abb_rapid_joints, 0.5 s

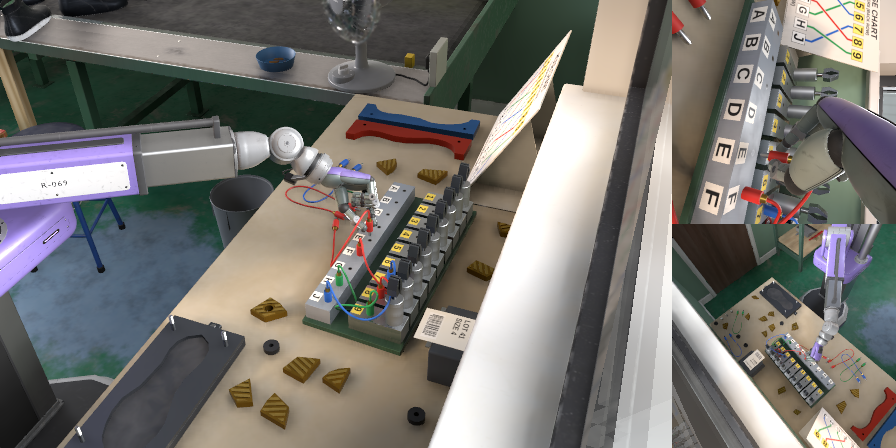R joints -39 86 150 -38 -40 -9, 713 403 88, 56 -42 -71, 61 79 1, 0, tips 16 35 122, 16 59 122, 7 33 70, -8 29 64, -17 31 57. Torso joints 590. Base. Camera 1142 -647 962, -34 71 -61, 92 40 -4
MoveAbsJ [-38.6,85.6,149.7,-38.3,-40.2,-9.5], vmax, fine, tool0;
g_MoveTo 0.0;
Set_thumb [16.0,34.8,121.6];
Set_index [16.2,58.8,121.6];
Set_middle [6.7,32.5,69.8];
Set_ring [-8.1,28.7,64.1];
Set_little [-17.1,31.1,56.5];
Set_torso [589.8];
Set_base [0.0,0.0,0.0];

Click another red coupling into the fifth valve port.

MoveAbsJ [-38.6,85.1,151.0,-39.3,-39.6,-9.0], vmax, fine, tool0;
Set_thumb [17.0,41.8,119.6];
Set_index [17.3,52.4,119.5];
Set_middle [6.7,32.5,72.8];
Set_ring [-8.2,29.8,64.1];
Set_little [-16.1,31.1,59.5];
Set_base [0.1,-0.1,0.0];
